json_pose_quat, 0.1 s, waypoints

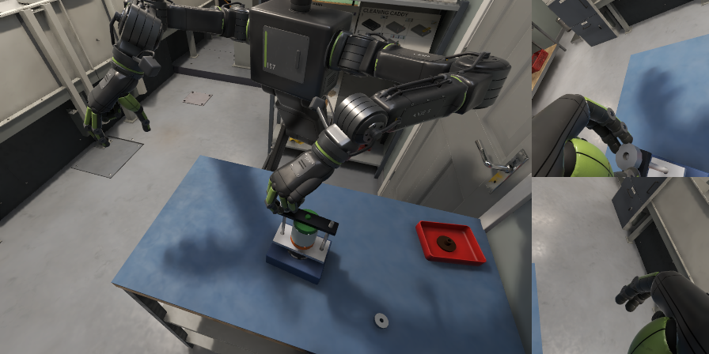R 619 -104 270, -1 0 -100, 92 -40 -1, 75, tips 15 2 125, 24 92 126, 6 91 126, -10 40 66, -22 39 59. L 531 281 207, 1 1 -100, -82 58 0, 23, tips 16 -27 125, 24 -65 126, 6 -64 126, -10 -43 56, -22 -42 51. Base. Camera 828 417 639, -57 -37 -74, -56 83 2
{"right": {"position": [0.619, -0.104, 0.270], "rotation": [0.002, -0.837, -0.547, 0.005], "gripper": 0.075, "thumb": [0.015, 0.002, 0.125], "index": [0.024, 0.092, 0.126], "middle": [0.006, 0.091, 0.126], "ring": [-0.010, 0.040, 0.066], "little": [-0.022, 0.039, 0.059]}, "left": {"position": [0.531, 0.281, 0.207], "rotation": [0.005, -0.461, 0.888, 0.002], "gripper": 0.023, "thumb": [0.016, -0.027, 0.125], "index": [0.024, -0.065, 0.126], "middle": [0.006, -0.064, 0.126], "ring": [-0.010, -0.043, 0.056], "little": [-0.022, -0.042, 0.051]}, "base": [0.000, 0.000, 0.000]}

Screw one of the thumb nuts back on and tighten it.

{"right": {"rotation": [0.002, -0.837, -0.547, 0.010], "middle": [0.006, 0.092, 0.125], "little": [-0.021, 0.039, 0.059]}, "left": {"position": [0.531, 0.282, 0.205], "rotation": [0.003, -0.368, 0.930, 0.001], "gripper": 0.008, "thumb": [0.015, -0.034, 0.123], "index": [0.023, -0.060, 0.124], "middle": [0.006, -0.059, 0.124], "little": [-0.021, -0.041, 0.052]}}
